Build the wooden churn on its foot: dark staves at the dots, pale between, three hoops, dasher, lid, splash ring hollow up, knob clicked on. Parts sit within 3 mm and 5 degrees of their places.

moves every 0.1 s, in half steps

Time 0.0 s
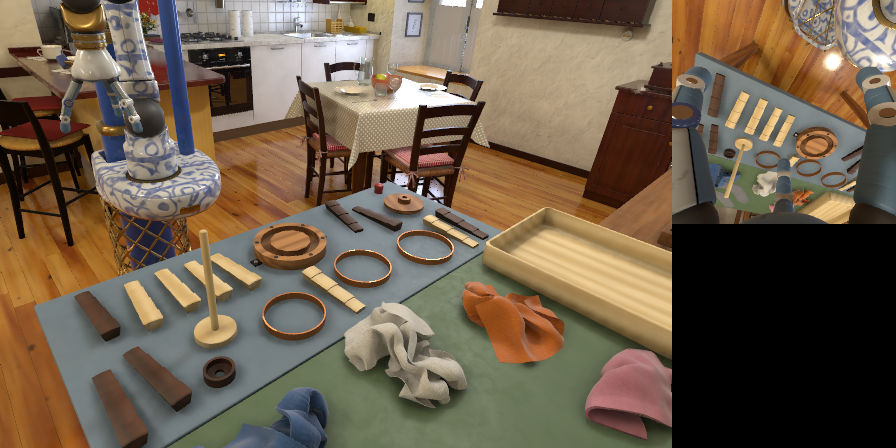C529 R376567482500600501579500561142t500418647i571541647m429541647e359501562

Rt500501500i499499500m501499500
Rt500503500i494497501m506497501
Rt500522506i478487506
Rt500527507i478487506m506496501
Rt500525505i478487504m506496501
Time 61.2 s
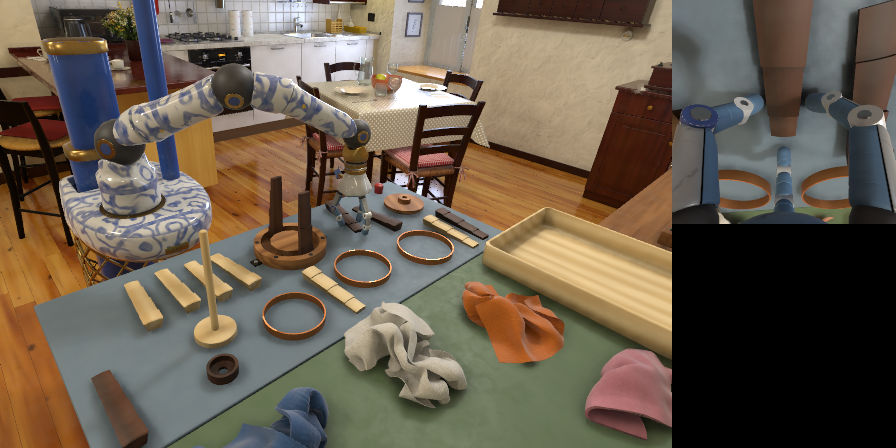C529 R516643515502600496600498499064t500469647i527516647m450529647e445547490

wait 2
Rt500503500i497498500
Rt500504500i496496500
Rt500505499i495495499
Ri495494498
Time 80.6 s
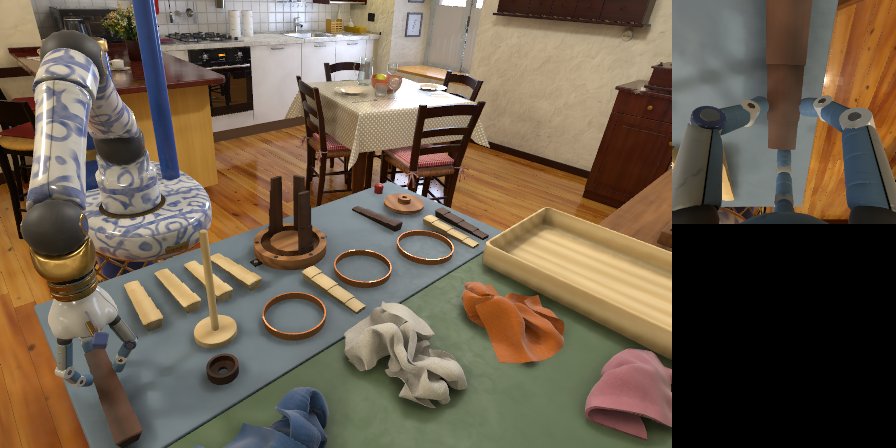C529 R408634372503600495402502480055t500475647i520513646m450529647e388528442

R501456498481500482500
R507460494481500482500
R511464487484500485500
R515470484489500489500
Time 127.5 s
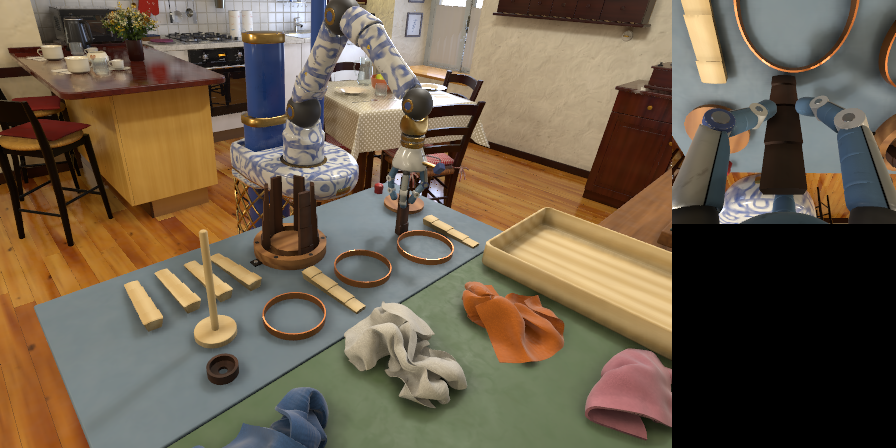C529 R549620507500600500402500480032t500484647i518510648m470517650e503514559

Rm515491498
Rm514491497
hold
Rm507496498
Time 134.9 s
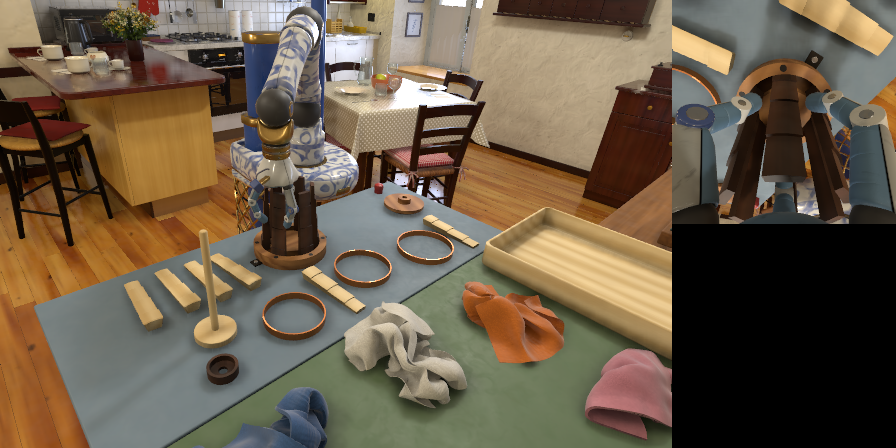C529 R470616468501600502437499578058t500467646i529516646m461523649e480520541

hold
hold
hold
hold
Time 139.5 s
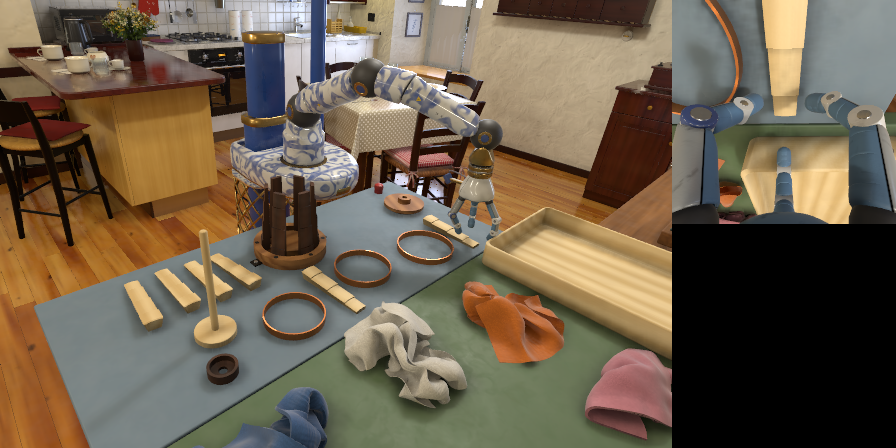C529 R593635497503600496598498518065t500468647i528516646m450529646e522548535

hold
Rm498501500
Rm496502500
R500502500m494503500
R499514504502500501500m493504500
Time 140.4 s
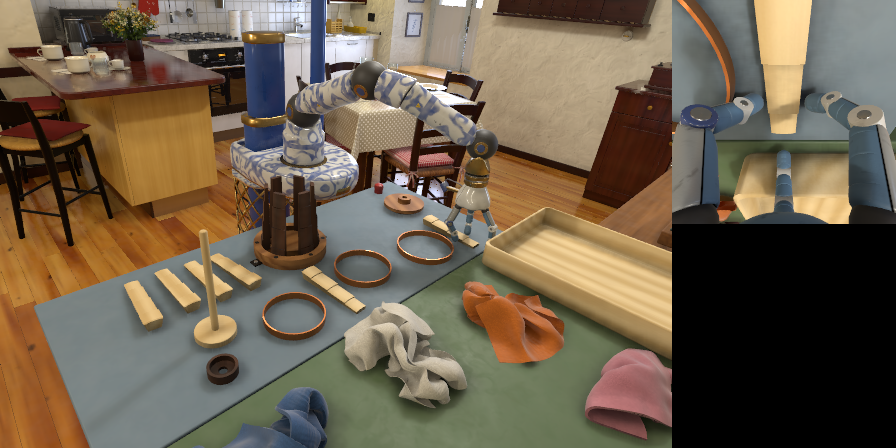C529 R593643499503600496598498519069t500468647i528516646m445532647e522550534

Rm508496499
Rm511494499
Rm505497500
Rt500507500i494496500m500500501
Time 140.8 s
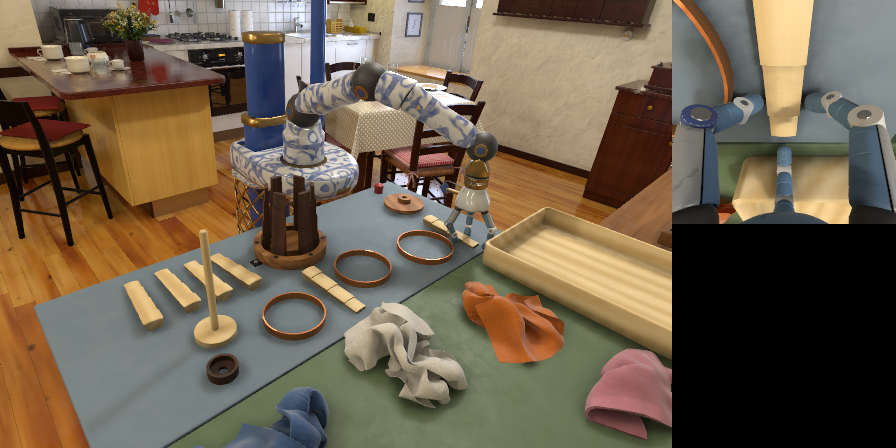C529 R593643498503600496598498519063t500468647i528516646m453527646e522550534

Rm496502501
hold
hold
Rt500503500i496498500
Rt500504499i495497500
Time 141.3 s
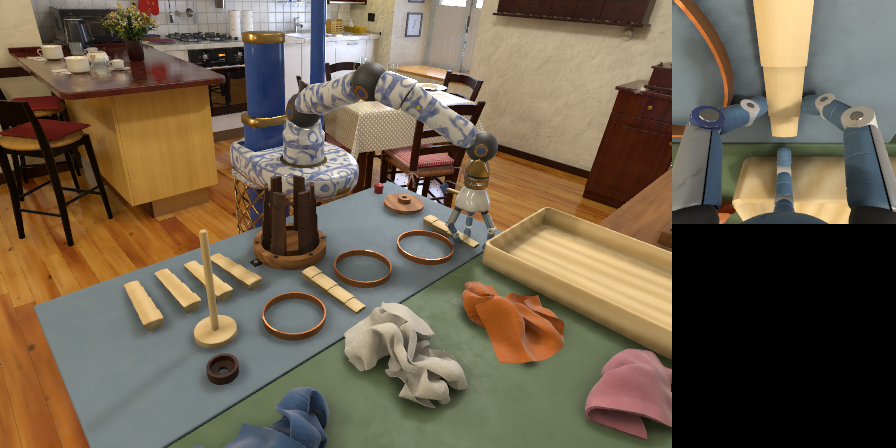C529 R593643498503600496598498519057t500474647i523513647m450529647e522550534

Rt500505499i494496500
Rt500505498i493496499
Ri493495498
Ri493494496
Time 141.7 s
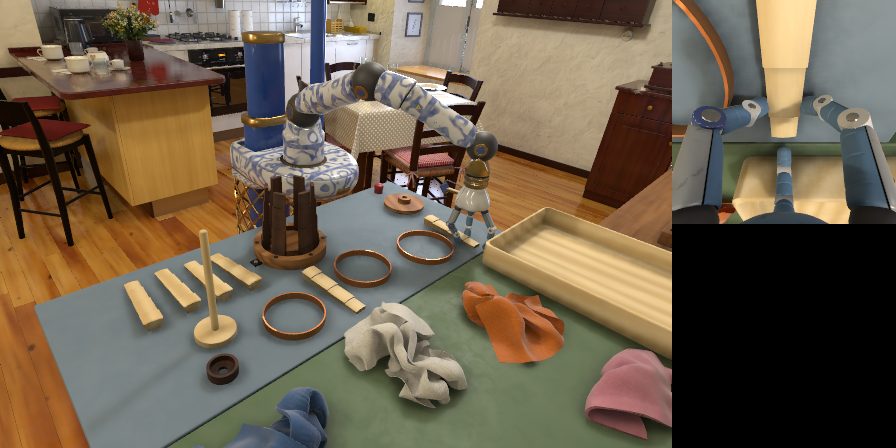C529 R593643499503600496598498519055t500476647i521513648m450529647e522550534

hold
hold
hold
R497486503
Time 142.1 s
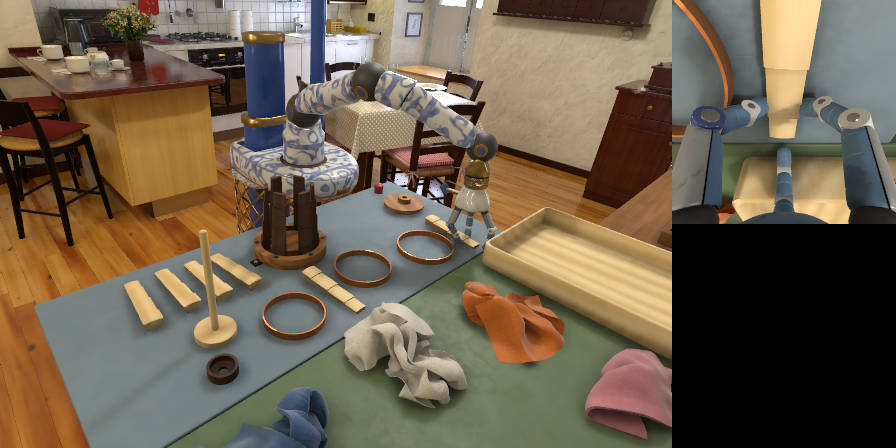C529 R593643498503600496598498519055t500475647i520513647m450529647e522550534

R496472505504500501500
R495460507509500505500
R495456507513500511500
R491454512516500515500
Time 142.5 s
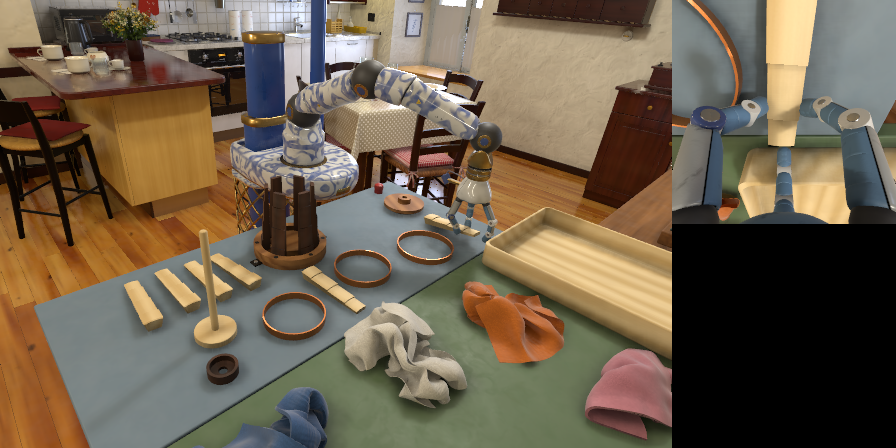C529 R592637500500600500598500519054t500475647i519513646m450529647e523549534

R487454517520500516500
R482456519522500517500
R479460522521500519500
R478466526518500515500
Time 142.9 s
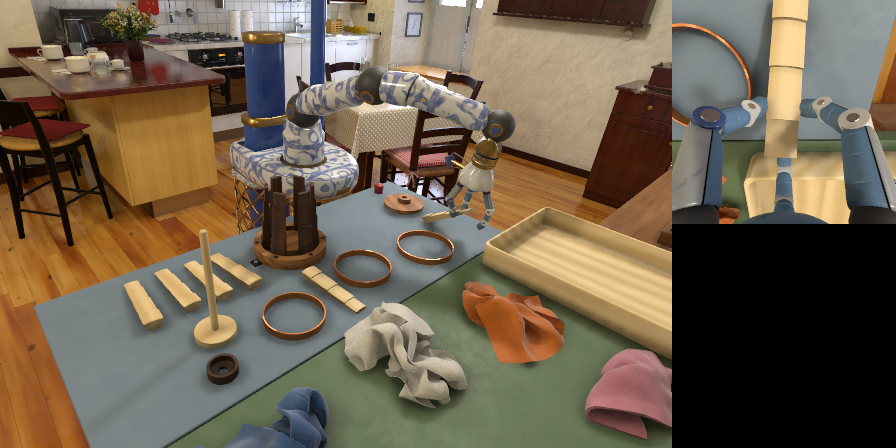C529 R588626504487598516598510519054t500475647i519513646m450529647e526553535

R477470528513500511500
R478474526503500503500
R481480523493500495500e457444501
R479482522487500489500
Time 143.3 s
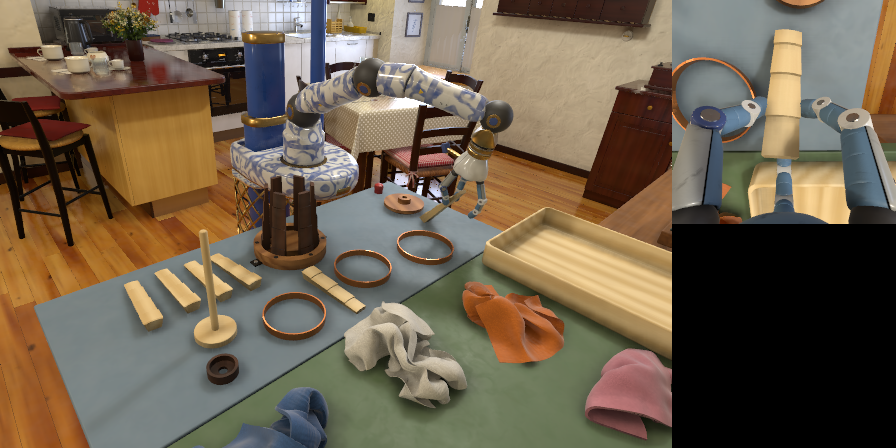C529 R583621510484597518597512520054t500475647i518513646m450529647e522546536

R478482524484500485500
R478480526480500484500
R477482528477500481500
R474482529476500478500
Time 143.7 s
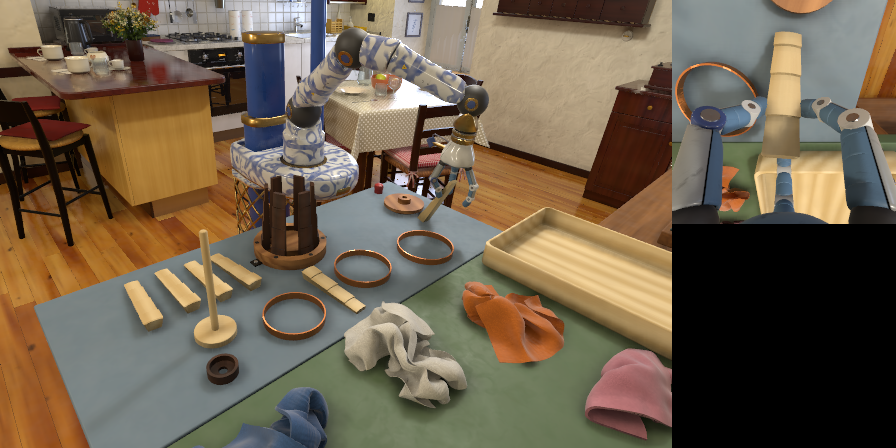C529 R579617515497600504598503519053t500475647i518513646m450529647e509529542

R471484532474500478500
R470488534474500478500
R471490536474500478500
R473496533474500479500
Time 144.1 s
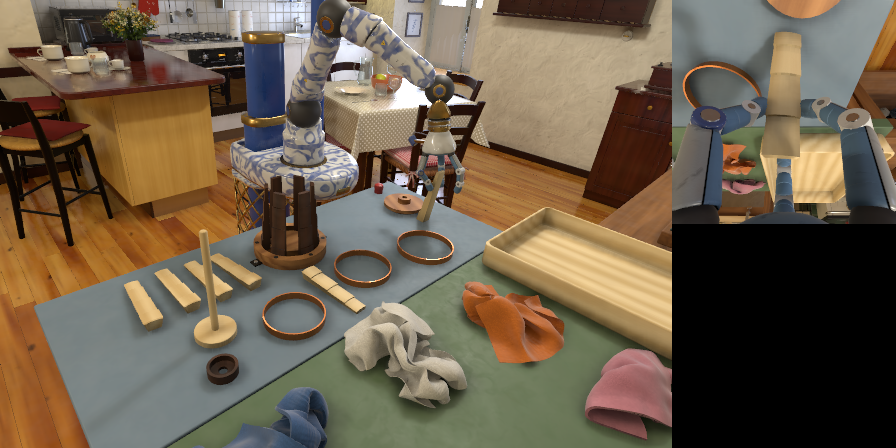C529 R573614521514598484598489519053t500475647i518513646m450529647e497513556

R477500528478500483500
R487502517489500489500
R496502505
hold
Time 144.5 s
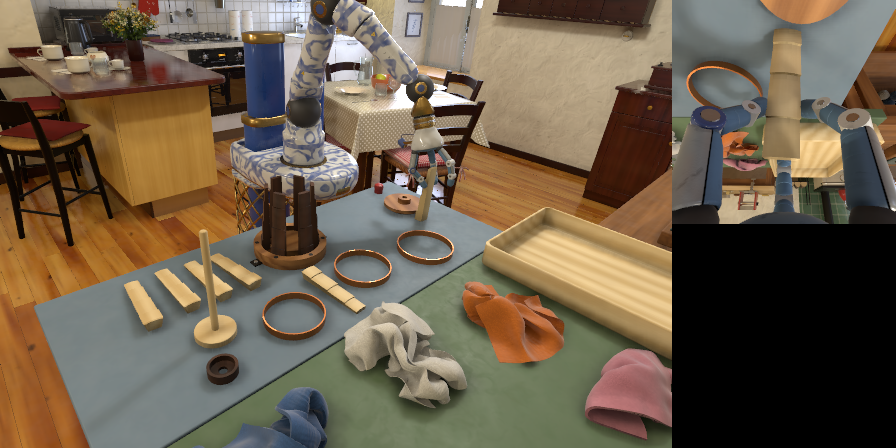C529 R570614525522594474596483521053t500476646i518513646m450529647e494508565

hold
R500502506494500500500
R500502513490500498500
R499502515490500498500
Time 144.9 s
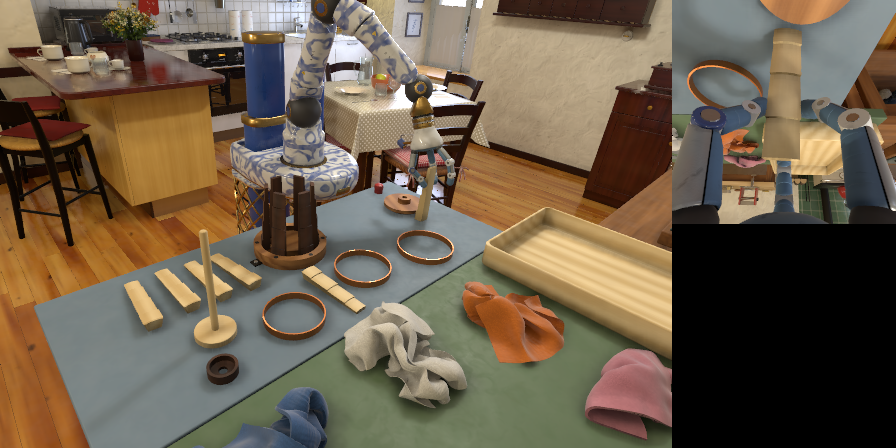C529 R570614526523593471596483521053t500476646i518513646m450529647e494507568

R498504510492500499500
hold
hold
hold
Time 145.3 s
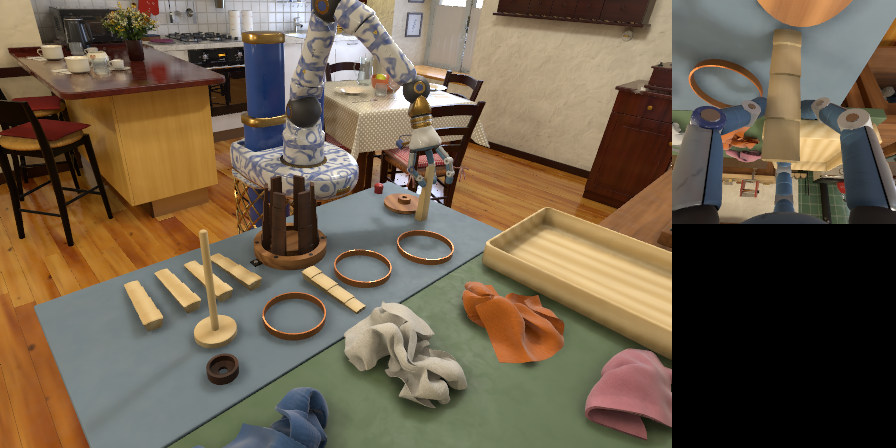C529 R570615527523592467596483522053t500476646i517513646m450529647e495507570

Rt500485499i511506499m509495500
Rt500482499i509505498
Rt500483498i509505497
Rt500495500i509505500
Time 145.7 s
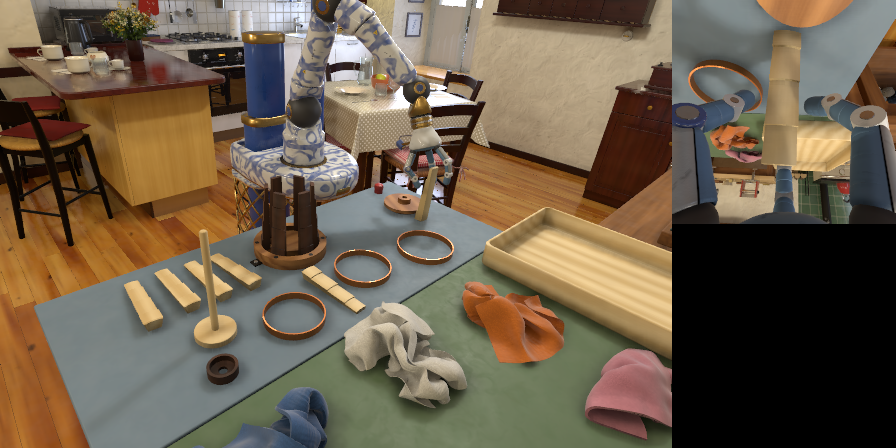C529 R570615527523592467596484522064t500459645i526517643m458524647e495507570

Rt500504501i505502502
Rt500507502i503500503
Rt500506501i500498502
hold
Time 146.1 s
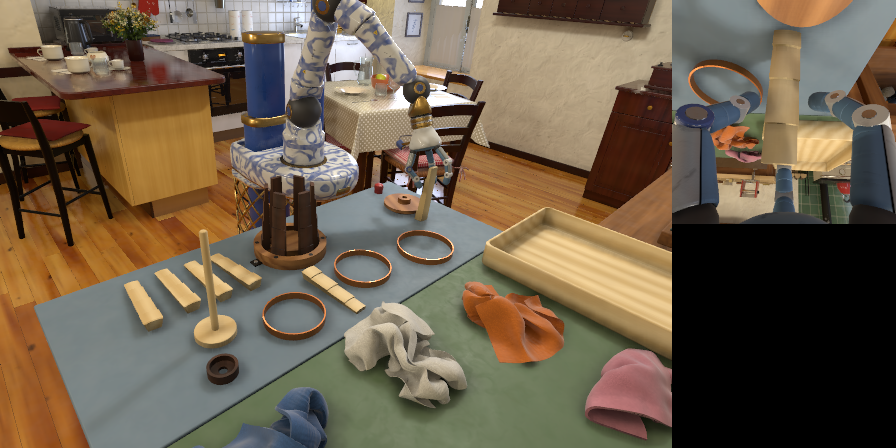C529 R570615527523592467596483522062t500465647i530518646m459524647e495507570

Ri499499501
hold
hold
R499502502505502504500
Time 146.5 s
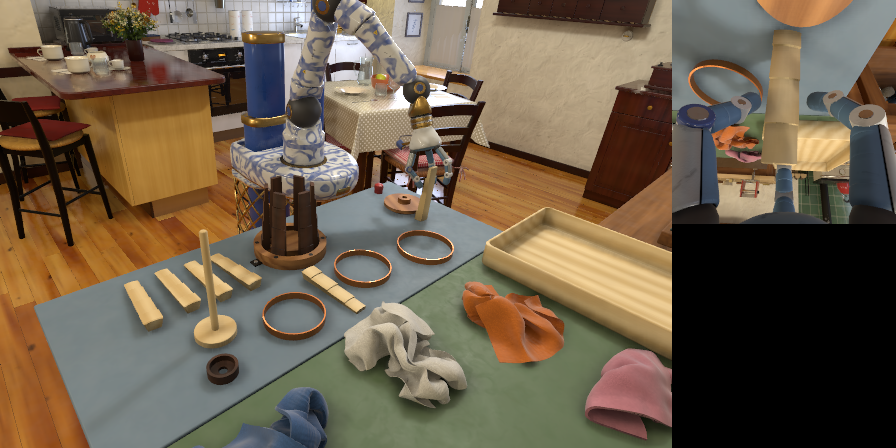C529 R570615527523592467596483522061t500466647i530517647m459524647e495507570

R497506501510504508500
R497512501517504511500
R497512503521504512500
R496514505524506515500
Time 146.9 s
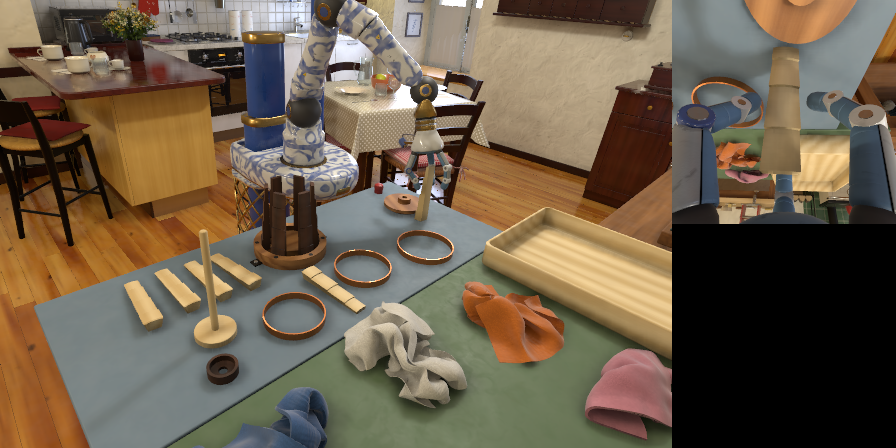C529 R569617528515596477598488517061t500466647i530517647m459524647e496509564

R496514505526506516500
R496514505526506516500
R496514505523504513500
R499510504517502511500
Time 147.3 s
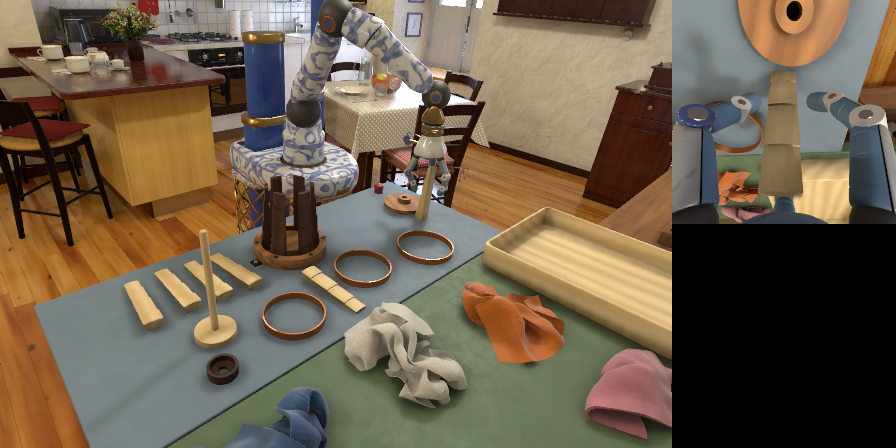C529 R568620530503600496599498512061t500466647i530517647m459524647e499515555

R497506501512502507500
R497504501505502504500
hold
R500500500500500500500
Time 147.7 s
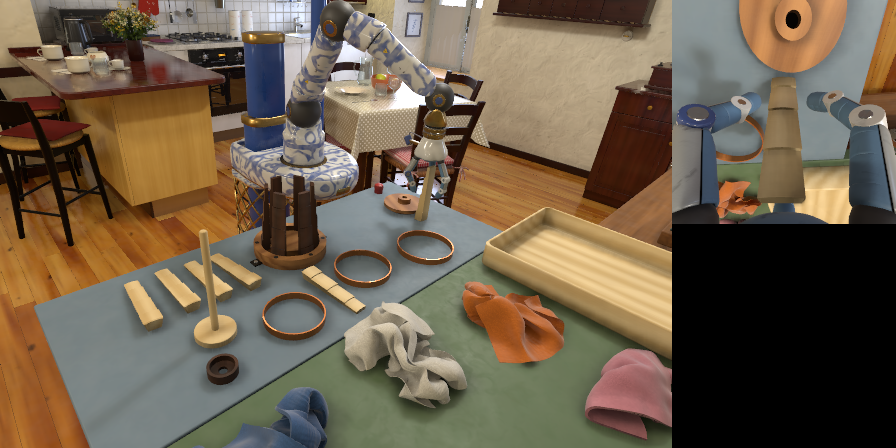C529 R567621530500600500599500511061t500466647i530517647m459524647e501517552

hold
hold
hold
Rt500517500i489494501m514492500
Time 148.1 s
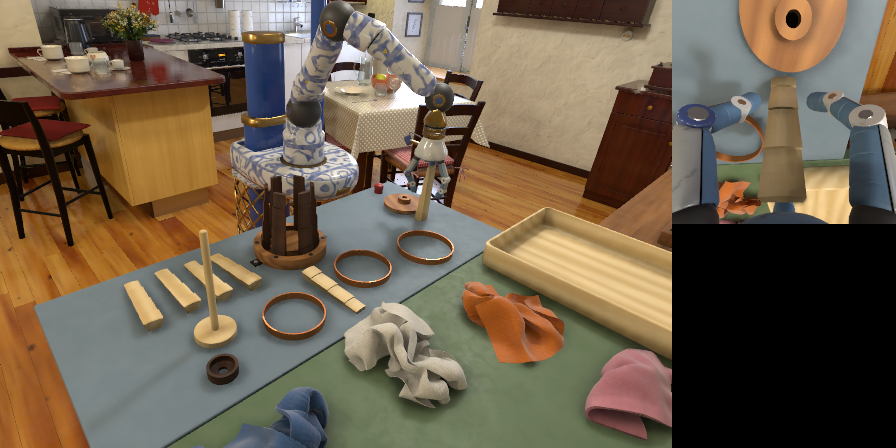C529 R567621530500600500599500511061t500466647i529517647m459524647e500517552

Rm510494503
Rt500516500i489493501m510494503
Ri490494499m511494502
Rm513492500
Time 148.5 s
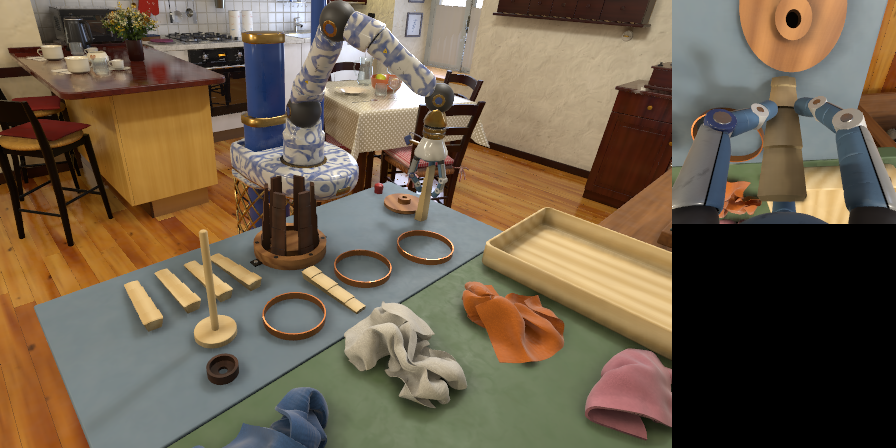C529 R567621530500600500599500511028t500484647i516509648m473516650e500517552

Rm515491498
Rm513492497
hold
Rm507496498
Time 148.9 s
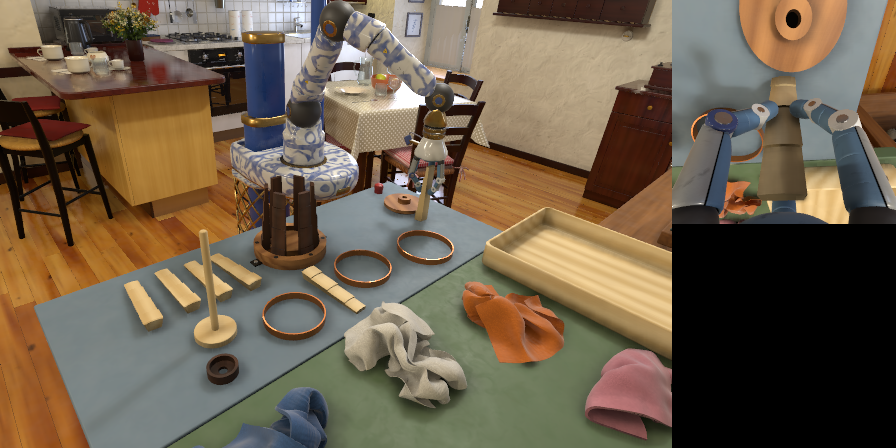C529 R567621530500600500599500511017t500484647i514507647m484509648e500517552

Rt500500499i499500499m510494496
Ri498501499m513492494
Rt500501498i496502498m516491492
R500496500t500503498i495503498m517491490
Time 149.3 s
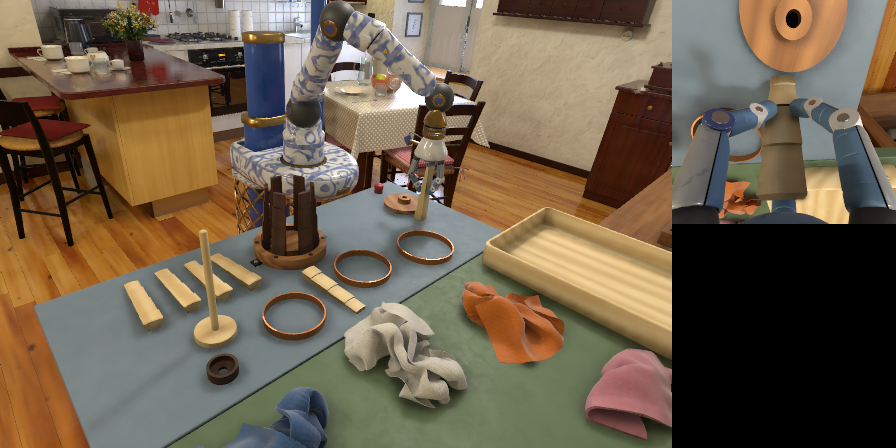C529 R567621530500600500599500511016t500483646i515506646m487508648e500517552

R500476500t500504498i493504498m518490489
R497452501t500506499i491505498
R485436501500504500500
R467432503500506500500
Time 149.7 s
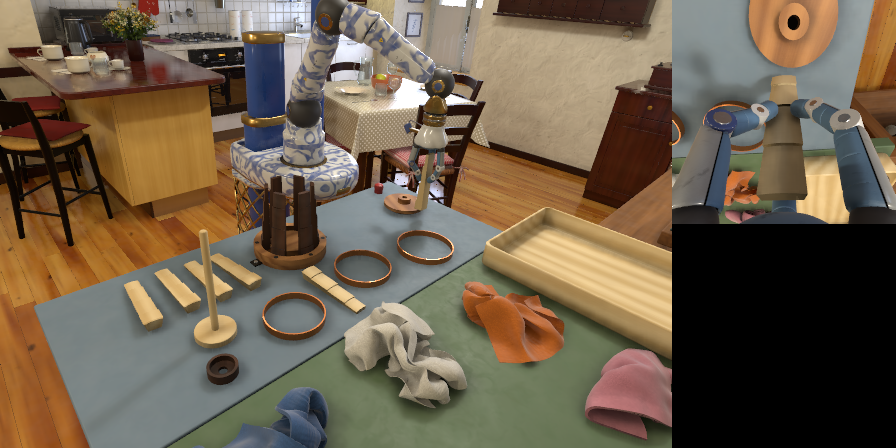C529 R565611530500600500600500509016t500484647i515508647m487508648e497514556

R435444501500510500500
R411464503501512503500
R397474502501514503500
R395476501501514503500
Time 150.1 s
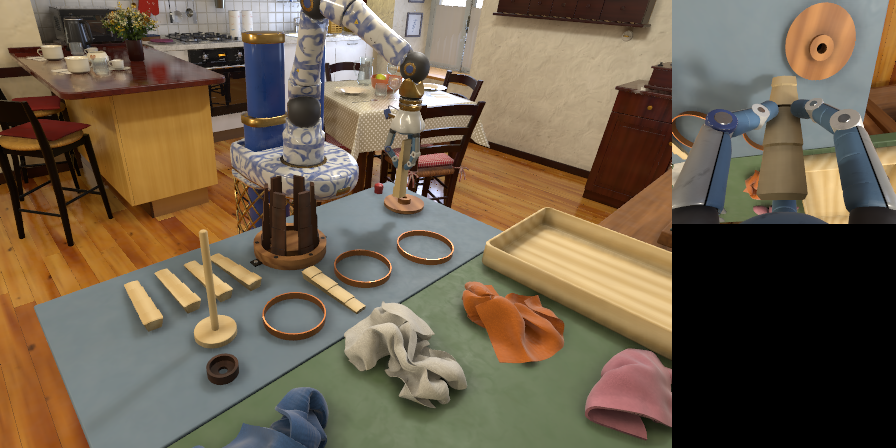C529 R546602530500600500600500500016t500485647i515508647m487509648e487505570

R397476502502516501500
R397476500502516501500
R394478497501514503500
R396480493501514503500
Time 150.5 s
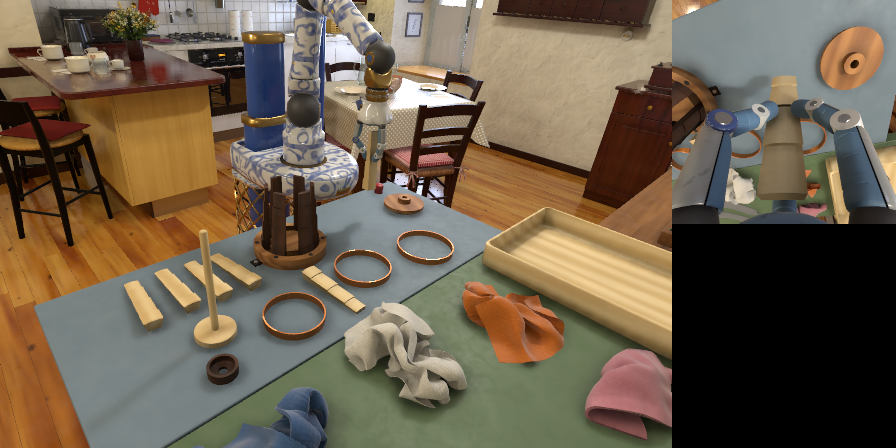C529 R524598530500600500599500489016t500485647i515508647m487509648e482501588

R397484485501514503500
R397488478501514503500
R398492470501514503500
R397496466501516503500
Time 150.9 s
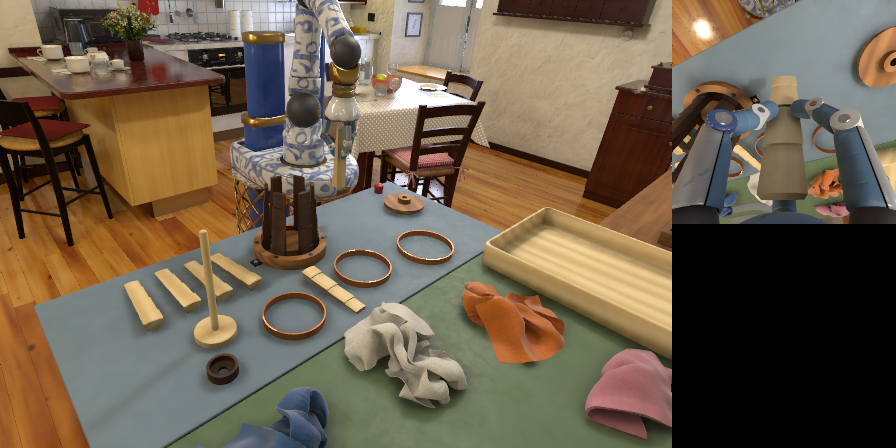C529 R505595525500600501598500480016t500485647i515508647m487509648e481501596

R397500461501516503500
R398500459501514503500
R400500460501514503500
R402500459499514502500
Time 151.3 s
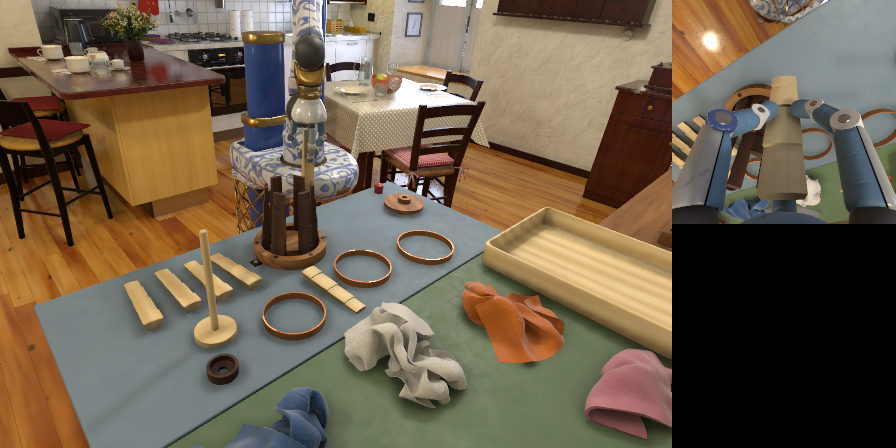C529 R482595516500600502595501468016t500485647i515508647m487509648e478501591

R416502449499512502500
R437506440499510502500
R470518437
R493532444499502502500e473514436
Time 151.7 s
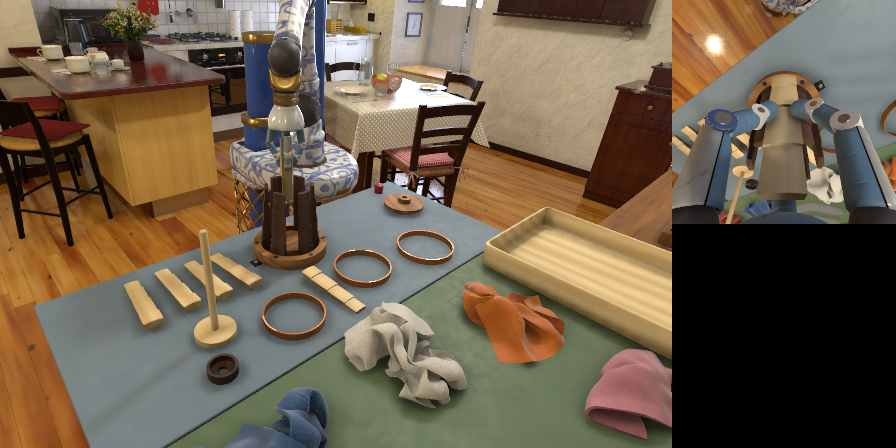C529 R471598504500600502593501463016t500485647i515508647m487509648e473502580

R505552463
R502564484
R501558496
R503546499
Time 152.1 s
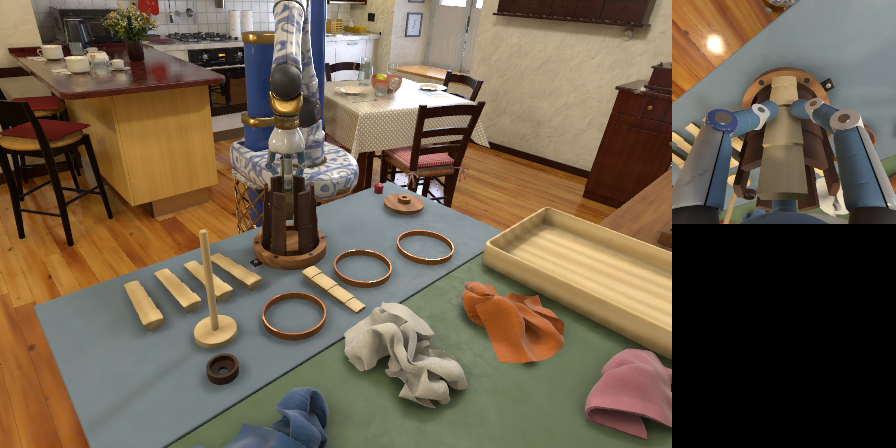C529 R472610501499600502593502463016t500485647i515508647m487509648e469505570

R501526498
R500508500
hold
hold
hold
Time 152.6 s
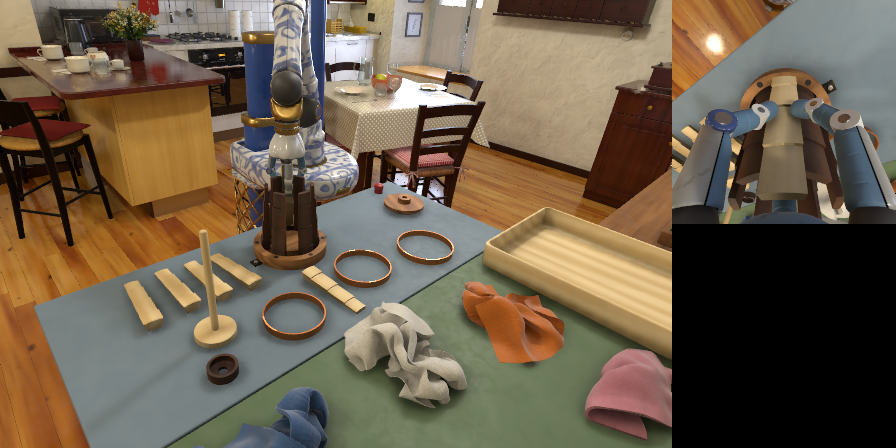C529 R472612500499600502593501463016t500485647i515508647m487509648e469505568

R501502498496500500500
R500504496489500500500
R499504497487500500500
R500504500485500499500
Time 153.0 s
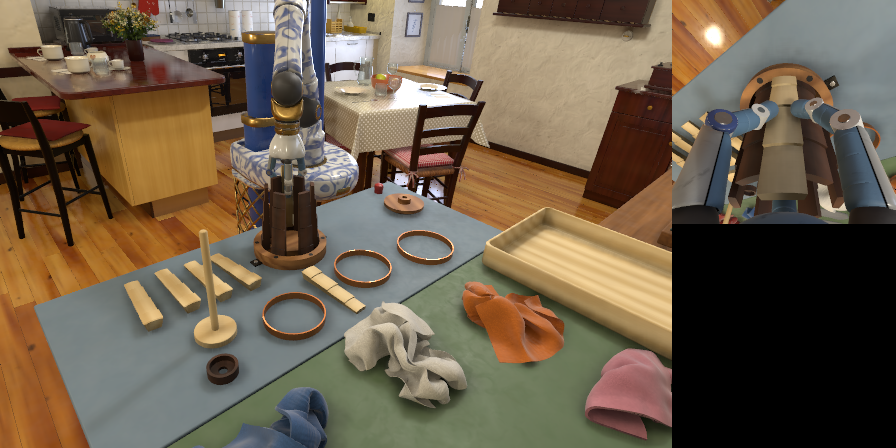C529 R472613500499600496593499463016t500485647i515508647m487509648e470505570

R499504502488500498500
R499504502490500498500
hold
R502504501
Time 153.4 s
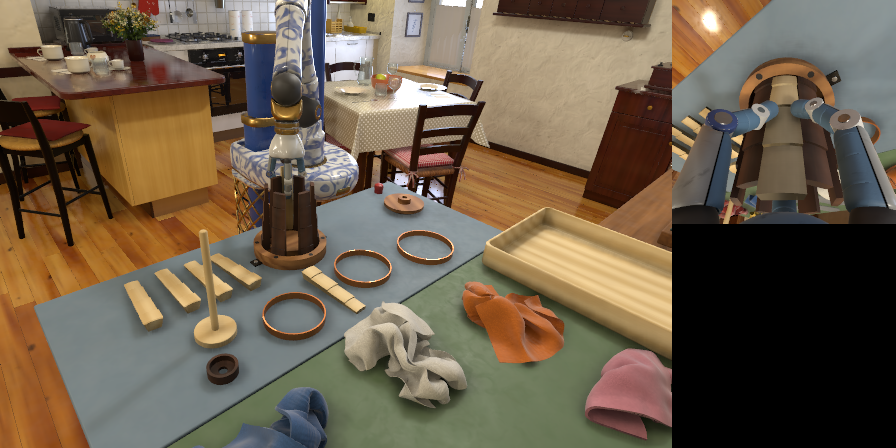C529 R472614500500599489593495463016t500485647i515508647m487509648e470504573

R499502502
R498502506
hold
R499502502
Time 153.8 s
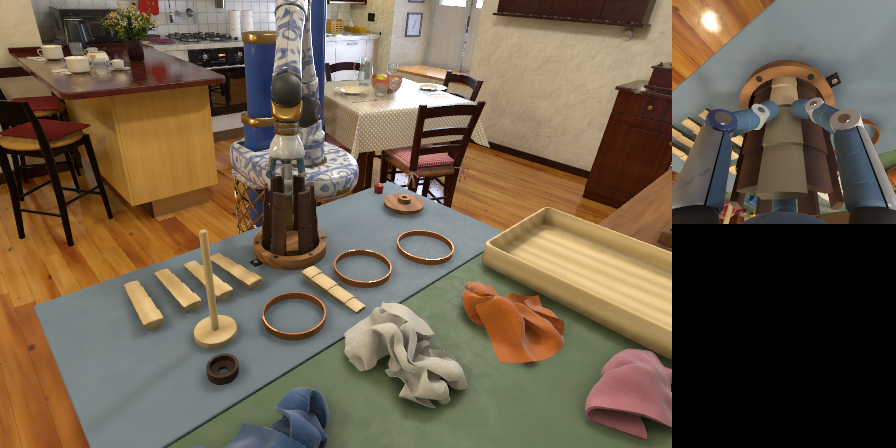C529 R471615500500599489593495463016t500485647i515508647m487509648e470504574

R501502498503500499500
R501504496506500500500
R501506492508500501500
R502506490507500503500
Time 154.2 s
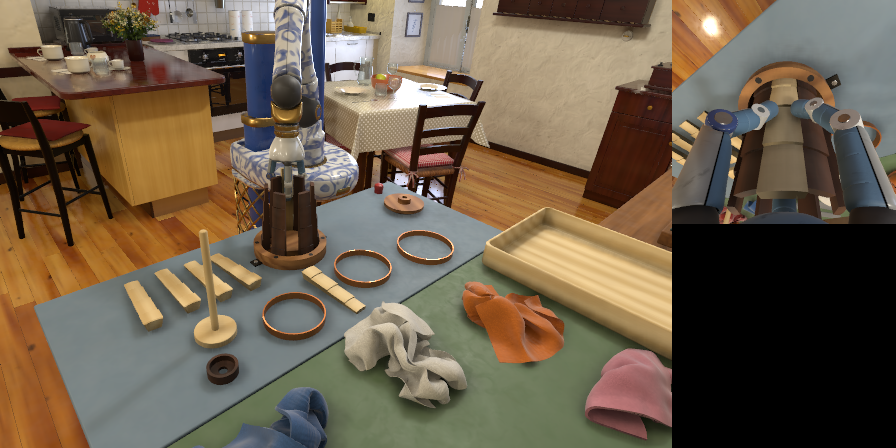C529 R472616500500600492593497463016t500485647i515508647m487509648e470505571

R502506490507500503500
R502506490508500501500
R502506490510502502500
R502506490508500501500
